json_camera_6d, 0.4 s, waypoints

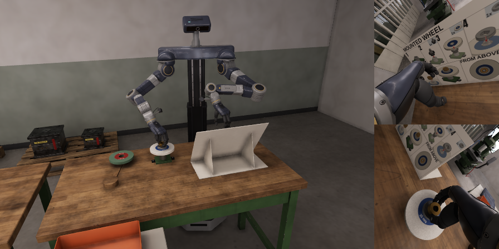R -157 113 1478, 2 92 38, 77 23 -60, 31, tips 16 25 124, 24 71 125, 5 70 125, -10 41 58, -21 40 53. L 211 5 1502, 3 92 38, -62 -28 73, 66, tips 15 -6 124, 24 -87 125, 6 -87 125, -9 -40 66, -21 -39 59. Base. Camera 782, -3 -92 -38
{"right": {"position": [-0.157, 0.113, 1.478], "rotation": [0.643, -0.304, 0.703, 0.766, 0.233, -0.600], "gripper": 0.031, "thumb": [0.016, 0.025, 0.124], "index": [0.024, 0.071, 0.125], "middle": [0.005, 0.070, 0.125], "ring": [-0.010, 0.041, 0.058], "little": [-0.021, 0.040, 0.053]}, "left": {"position": [0.211, 0.005, 1.502], "rotation": [-0.786, 0.260, -0.561, -0.618, -0.280, 0.735], "gripper": 0.066, "thumb": [0.015, -0.006, 0.124], "index": [0.024, -0.087, 0.125], "middle": [0.006, -0.087, 0.125], "ring": [-0.009, -0.040, 0.066], "little": [-0.021, -0.039, 0.059]}, "base": [0.000, 0.000, 0.000]}

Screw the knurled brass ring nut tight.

{"right": {"position": [-0.156, 0.113, 1.478], "rotation": [0.997, -0.052, 0.064, 0.079, 0.379, -0.922], "gripper": 0.016, "thumb": [0.018, 0.044, 0.119], "index": [0.023, 0.061, 0.123], "middle": [0.006, 0.058, 0.122], "ring": [-0.010, 0.043, 0.056], "little": [-0.021, 0.042, 0.051]}, "left": {"position": [0.211, 0.005, 1.502], "rotation": [-0.786, 0.260, -0.562, -0.618, -0.280, 0.735], "gripper": 0.066, "thumb": [0.015, -0.006, 0.124], "index": [0.024, -0.088, 0.125], "middle": [0.006, -0.087, 0.125], "ring": [-0.009, -0.040, 0.066], "little": [-0.021, -0.039, 0.059]}, "base": [0.000, 0.000, 0.000]}
